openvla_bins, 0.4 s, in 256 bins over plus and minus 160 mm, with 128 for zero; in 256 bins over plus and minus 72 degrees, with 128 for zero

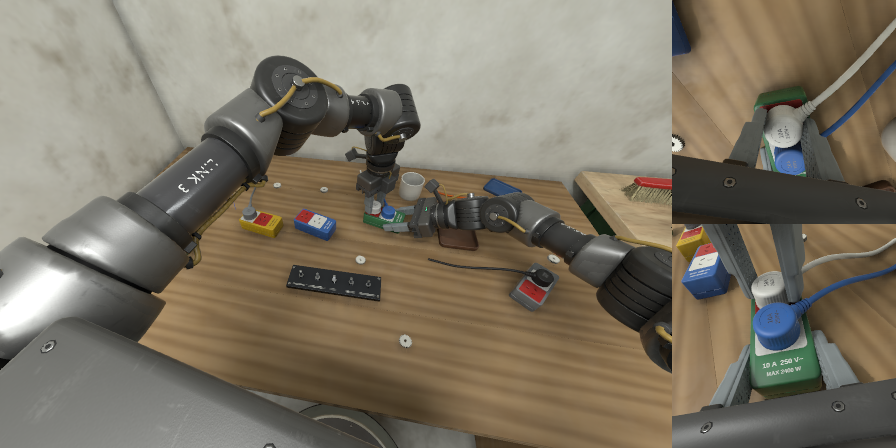R 158 -12 725, -79 7 61, 42 -67 61, 55. L 108 -53 716, 1 67 74, 76 -48 43, 35. Base. Head 19 47. Camera 545, 0 -68 -74

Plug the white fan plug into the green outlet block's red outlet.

128 128 128 128 128 128 103 128 127 127 128 128 128 0 128 128 128 128 128
